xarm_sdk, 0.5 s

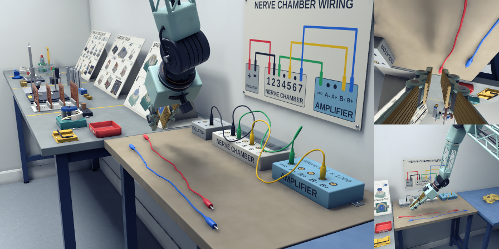R 780 434 83, 8 74 -67, -100 2 -9, 22. Camera 365 -687 405, 40 88 -27, 91 -41 -1
arm.set_servo_cartesian([779.9, 434.0, 83.1, -172.3, 47.4, -85.8])
arm.set_gripper_position(104)

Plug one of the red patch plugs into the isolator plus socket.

arm.set_servo_cartesian([764.0, 457.4, 56.2, -179.8, 51.7, -94.3])
